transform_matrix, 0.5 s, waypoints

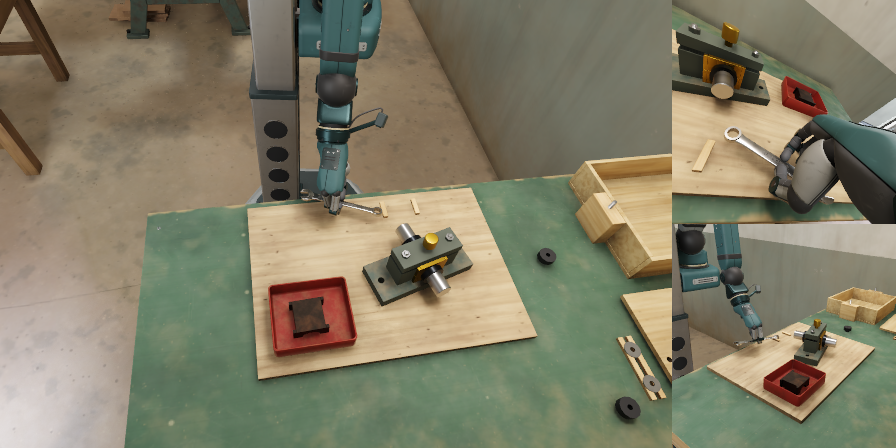R 49 -446 38, 17 -2 -98, -31 -95 -3, 2, tips 18 34 107, 19 56 109, 7 45 63. Base. Camera -21 -971 725, 7 57 -82, 100 -4 7
matrix: 0.937 -0.305 0.172 0.049 -0.307 -0.952 -0.020 -0.446 0.170 -0.034 -0.985 0.038; gripper: 0.002; thumb: 0.018 0.034 0.107; index: 0.019 0.056 0.109; middle: 0.007 0.045 0.063
base: 0.000 0.000 0.000

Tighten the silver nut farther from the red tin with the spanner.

matrix: 0.975 -0.162 0.152 0.107 -0.182 -0.975 0.125 -0.443 0.128 -0.150 -0.980 0.039; gripper: 0.000; thumb: 0.020 0.045 0.100; index: 0.019 0.050 0.106; middle: 0.007 0.045 0.064
